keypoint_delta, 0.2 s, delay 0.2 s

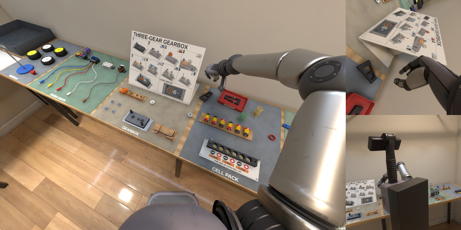R 198 466 537, 29 90 33, -74 -1 67, 7, tips 13 25 104, 13 53 105, 5 37 63, -8 34 56. Base. Head 0 56. Camera 618, 0 83 56, 100 0 0

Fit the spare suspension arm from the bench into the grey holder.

R514532510477512476476513475t500500500i500500499m500500500r500500500 B500500500 E500499
